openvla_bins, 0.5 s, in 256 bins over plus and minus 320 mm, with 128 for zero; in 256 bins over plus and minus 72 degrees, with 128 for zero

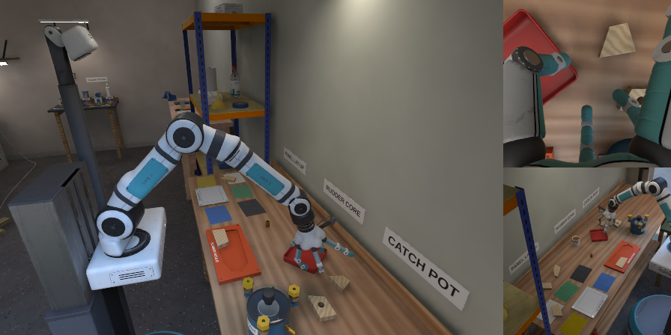R 233 327 981, 33 86 39, -52 51 -68, 76, tips 0 -46 147, 113 -37 129, 27 37 147, -27 37 147, -113 -37 129. Base. Camera 780, -1 -92 -40

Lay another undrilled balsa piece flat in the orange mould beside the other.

151 138 120 133 148 165 124 128 128 128 128 128 128 128 128 128 128 128 128 128 128 128 128 128 128
